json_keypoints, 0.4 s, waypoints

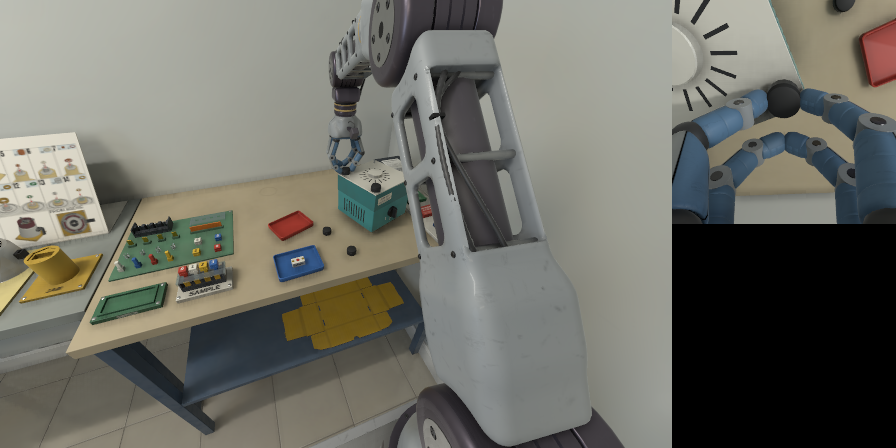R 975 -91 170, 0 0 -100, 3 100 0, 21, tips 19 -18 146, 18 19 146, -18 6 142, -18 -5 142. Base. Head -19 39. Camera 321 162 503, 74 -26 -63, -33 -94 0
{"arm": {"points": [974.8, -91.3, 290.5, 974.0, -111.8, 170.4, 975.4, -70.7, 170.5], "thumb": [18.7, -18.3, 146.4], "index": [18.4, 18.8, 146.4], "middle": [-18.4, 5.6, 141.9], "ring": [-18.4, -5.4, 141.9]}, "base": [0.0, 0.0, 0.000], "head": [-0.334, 0.677]}

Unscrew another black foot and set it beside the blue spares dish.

{"arm": {"points": [968.4, -76.5, 290.2, 978.6, -84.6, 170.2, 957.9, -68.6, 170.3], "thumb": [18.5, -0.5, 139.3], "index": [18.4, -6.7, 135.2], "middle": [-18.4, -6.1, 136.2], "ring": [-18.4, 6.3, 136.2]}, "base": [0.0, 0.1, 0.000]}
